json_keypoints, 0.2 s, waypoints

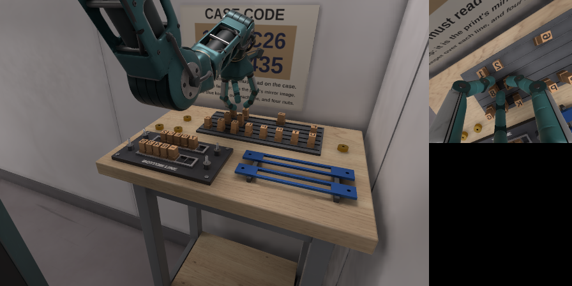R 469 353 75, 20 12 -97, -27 -95 -17, 25, tips 0 -21 153, 18 10 152, -18 10 152. Base. Camera 114 -286 354, 34 80 -50, 92 -40 -1
{"arm": {"points": [445.1, 339.3, 192.1, 475.2, 374.3, 79.1, 463.1, 331.9, 71.6], "thumb": [0.0, -20.5, 152.5], "index": [17.8, 10.3, 152.4], "middle": [-18.1, 10.4, 152.1]}, "base": [0.0, 0.0, 0.000]}

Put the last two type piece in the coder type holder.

{"arm": {"points": [472.6, 352.0, 189.8, 504.0, 388.8, 77.7, 491.8, 346.1, 69.3], "thumb": [0.0, -20.8, 152.6], "index": [18.2, 10.4, 152.3], "middle": [-17.7, 10.8, 152.2]}}
